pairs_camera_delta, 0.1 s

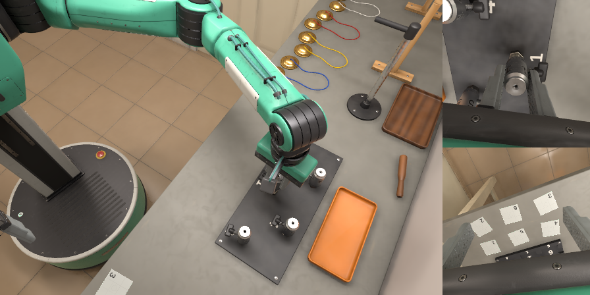R -334 168 430, 0 51 86, 70 -62 36, 110. L 125 70 673, 0 51 86, -76 -56 33, 27. Camera 694, -1 -51 -86

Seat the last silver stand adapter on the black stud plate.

R: position x=+0 y=+0 z=+0 | L: position x=+0 y=+7 z=+12 rotation rx=-0.1 ry=+0.0 rz=+0.0 grip=-27
